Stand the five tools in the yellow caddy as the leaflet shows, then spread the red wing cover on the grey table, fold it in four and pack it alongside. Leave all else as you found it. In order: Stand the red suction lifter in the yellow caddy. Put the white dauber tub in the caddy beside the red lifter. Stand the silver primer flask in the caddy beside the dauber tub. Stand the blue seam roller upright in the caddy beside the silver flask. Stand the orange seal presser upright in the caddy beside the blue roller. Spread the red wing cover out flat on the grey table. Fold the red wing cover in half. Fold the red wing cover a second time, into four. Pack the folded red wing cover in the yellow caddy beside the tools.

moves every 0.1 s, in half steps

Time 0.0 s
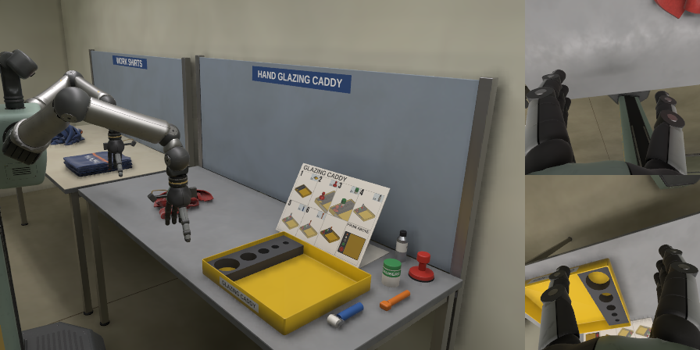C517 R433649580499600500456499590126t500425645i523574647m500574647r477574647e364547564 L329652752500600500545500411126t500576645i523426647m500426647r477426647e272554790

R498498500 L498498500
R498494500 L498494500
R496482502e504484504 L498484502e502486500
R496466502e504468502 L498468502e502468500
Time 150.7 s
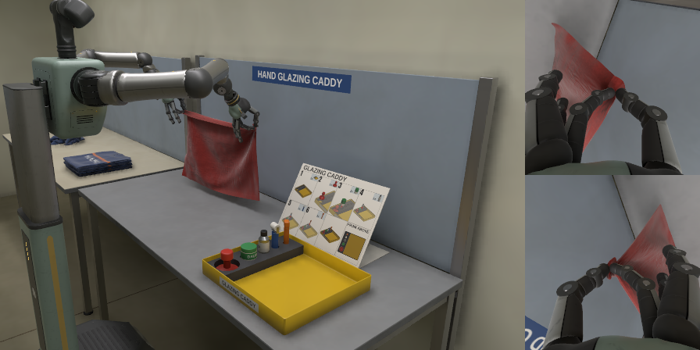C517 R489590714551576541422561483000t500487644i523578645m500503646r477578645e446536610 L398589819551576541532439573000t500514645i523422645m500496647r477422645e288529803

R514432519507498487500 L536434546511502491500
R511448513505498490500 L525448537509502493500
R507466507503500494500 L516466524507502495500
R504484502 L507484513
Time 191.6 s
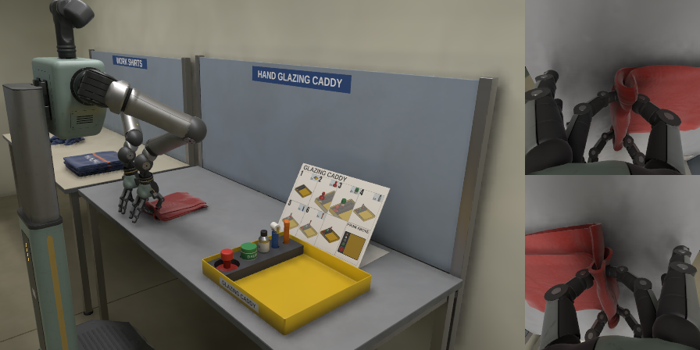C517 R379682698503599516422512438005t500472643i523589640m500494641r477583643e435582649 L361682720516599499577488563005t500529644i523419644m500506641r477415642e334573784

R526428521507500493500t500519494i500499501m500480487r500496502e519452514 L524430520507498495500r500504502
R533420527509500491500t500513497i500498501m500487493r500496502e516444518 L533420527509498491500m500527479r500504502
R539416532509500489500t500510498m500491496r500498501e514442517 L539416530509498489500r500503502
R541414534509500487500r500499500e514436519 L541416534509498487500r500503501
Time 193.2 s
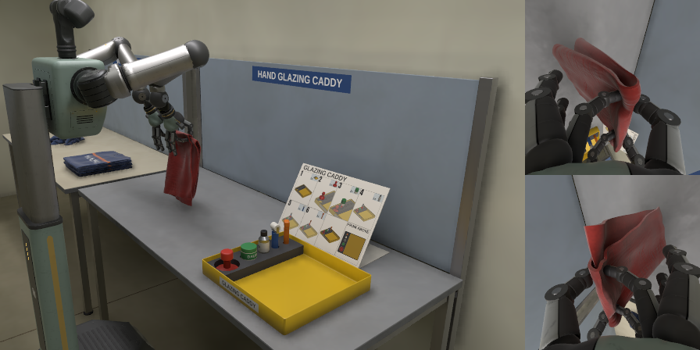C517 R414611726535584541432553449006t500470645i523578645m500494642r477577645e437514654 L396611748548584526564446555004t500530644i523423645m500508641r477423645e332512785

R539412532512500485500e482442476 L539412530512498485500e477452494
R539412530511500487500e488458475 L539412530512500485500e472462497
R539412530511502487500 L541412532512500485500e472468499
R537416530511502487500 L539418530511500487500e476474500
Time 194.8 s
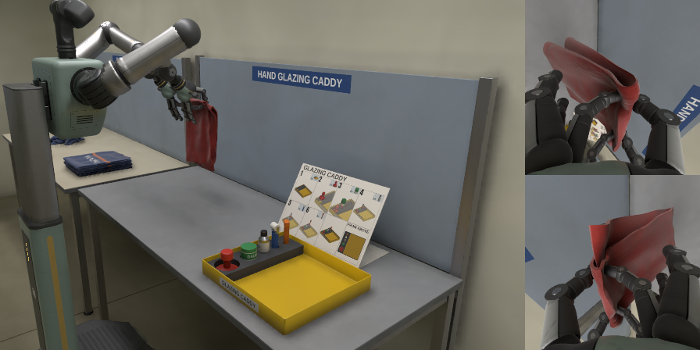C517 R431576740550569553444572459006t500470645i523578645m500494642r477577645e432498645 L413576762562569539551428547004t500530644i523423645m500508641r477423645e322498782

hold
hold
hold
B500499500
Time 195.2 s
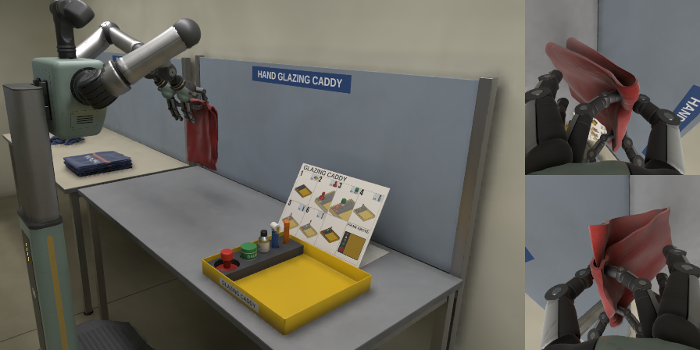C517 R431576740550569553444572459006t500470645i523578645m500494642r477577645e432498646 L413576762562569539551428547004t500530644i523423645m500508641r477423645e322498782

B500496500
B500490500
B500484500
B500478500
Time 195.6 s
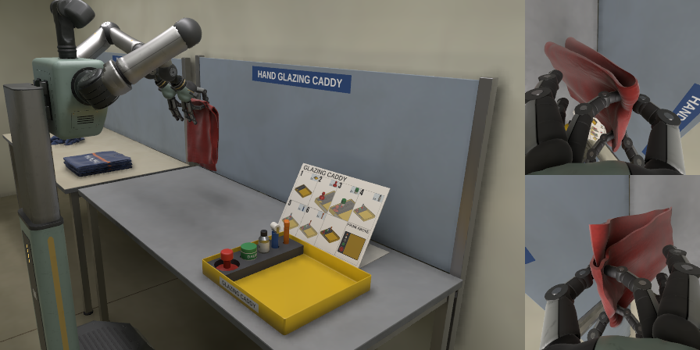C517 R433576738550569553444572459006t500470645i523578645m500494642r477577645e435498643 L415576760562569538551428547004t500530644i523423645m500508641r477423645e325498779

B500473500
B500468500
B499464500
B499459500
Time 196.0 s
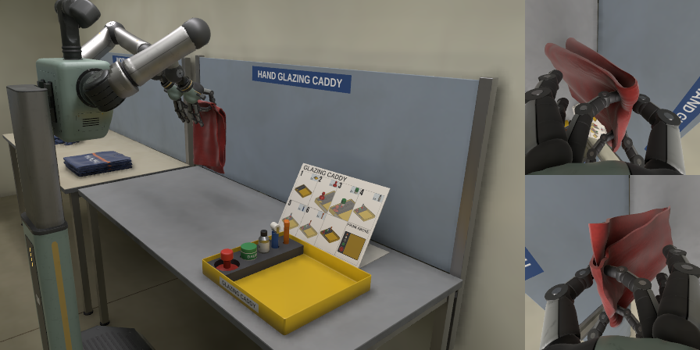C517 R441576728550569553444572459006t500470645i523578645m500494642r477577645e443498632 L423576750562569539551428547004t500530644i523423645m500508641r477423645e334498769

R496498496500500500500 B500454500
B500451499
R503498494 B500448499
B500444500
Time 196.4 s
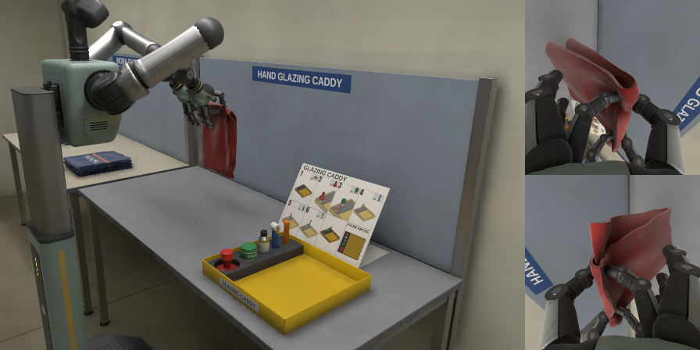C517 R455576710550569553444572459006t500470645i523578645m500494642r477577645e457498615 L438576732562569538551428547004t500530644i523423645m500508641r477423645e347498752

B500439500
B499438500
B499436500
B499433499
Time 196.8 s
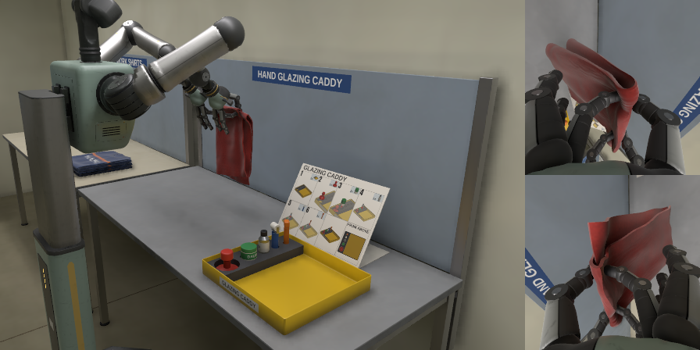C517 R473576688550569553444572459006t500470645i523578645m500494642r477577645e474498594 L455576710562569538551428547004t500530644i523423645m500508641r477423645e364498731

B500431499
B500430500
L502498496500500500500 B500431500
B499430499
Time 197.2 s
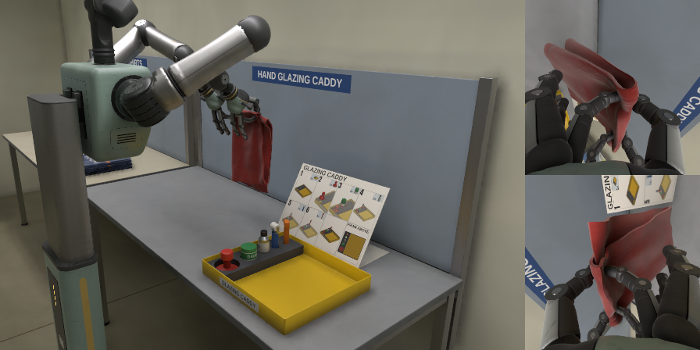C517 R490576667550569553444572459006t500470645i523578645m500494642r477577645e493498570 L472576689562569538551428547004t500530644i523423645m500508641r477423645e383498707

B499430499
B500430500
B500431500
B499433500
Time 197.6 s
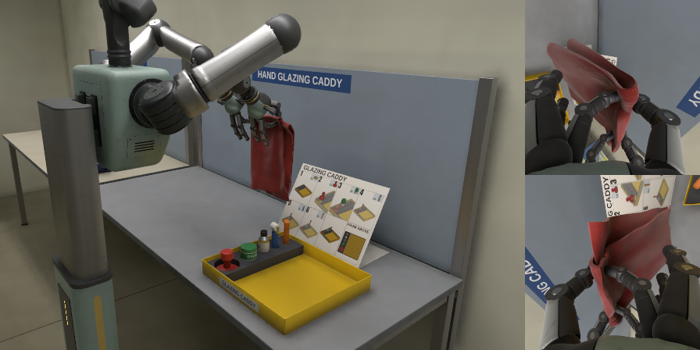C517 R509576643550569553444572459006t500470645i523578645m500494642r477577645e512498545 L491576665562569538551428547004t500530644i523423645m500508641r477423645e403498683

B499435500
B500437500
B500439499
B500442500
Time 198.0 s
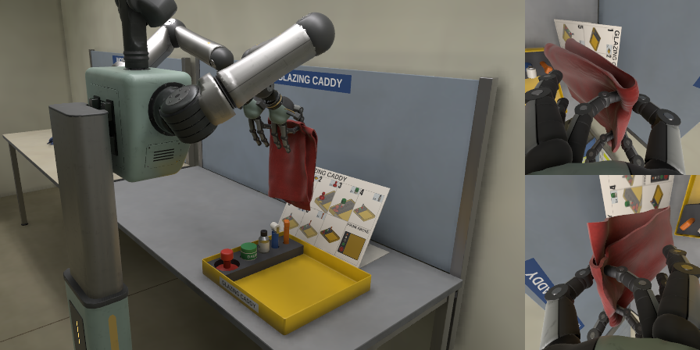C517 R529576618550569553444572460006t500470645i523578645m500494642r477577645e530498523 L511576640562569538551428547004t500530644i523423645m500508641r477423645e420498661

B500446500
B500450500
B499454499
B499458500
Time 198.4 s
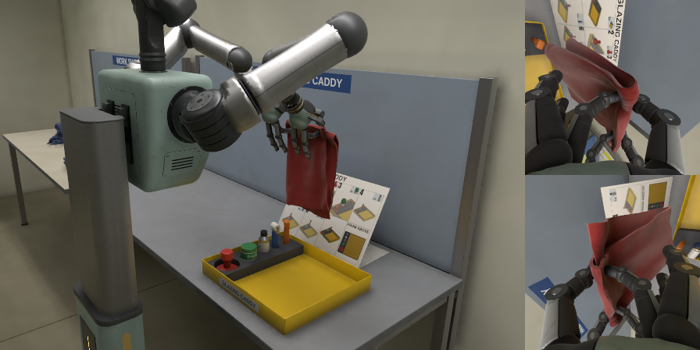C517 R542576602550569553443572460006t500470645i523578645m500494642r477577645e543498506 L524576624562569538551428547004t500530644i523423645m500508641r477423645e434498643

B500462500
B500468500
B500473500
B500478500
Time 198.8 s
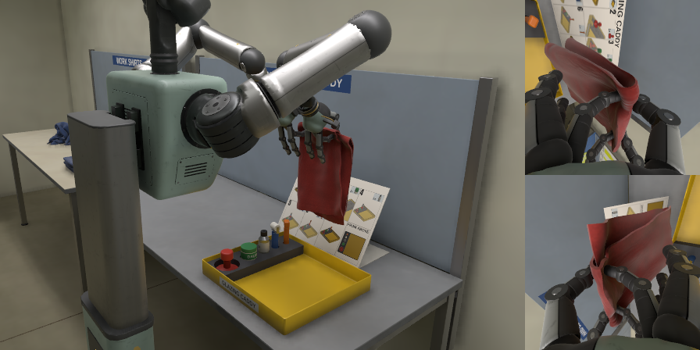C517 R552576588550569553444572460006t500470645i523578645m500494642r477577645e553498494 L535576610562569538551428547004t500530644i523423645m500508641r477423645e443498632

B500483500
B500488500
B500493500
hold
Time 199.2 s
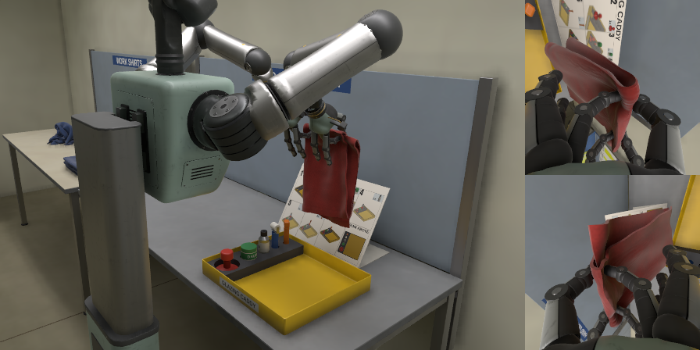C517 R556576584550569553444572460006t500470645i523578645m500494642r477577645e556498490 L538576606562569538551428547004t500530644i523423645m500508641r477423645e447498627

hold
hold
hold
hold
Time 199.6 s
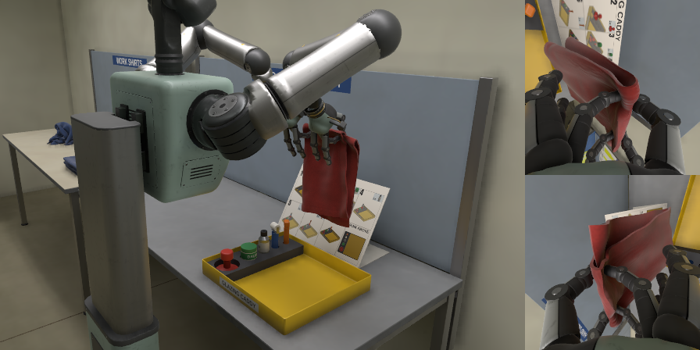C517 R555576584550569552444572459006t500470645i523578645m500494642r477577645e556498490 L538576606562569538551428547004t500530644i523423645m500508641r477423645e447498627

hold
hold
hold
hold
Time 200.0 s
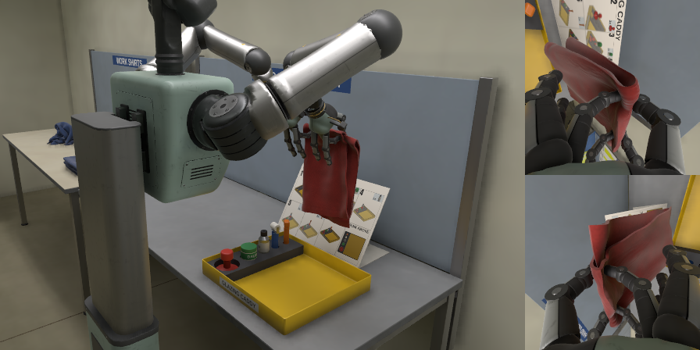C517 R556576584550569552444572460006t500470645i523578645m500494642r477577645e556498490 L538576606562569538551428547004t500530644i523423645m500508641r477423645e447498627

hold
hold
hold
R503506486500500502500 L503506486500500502500
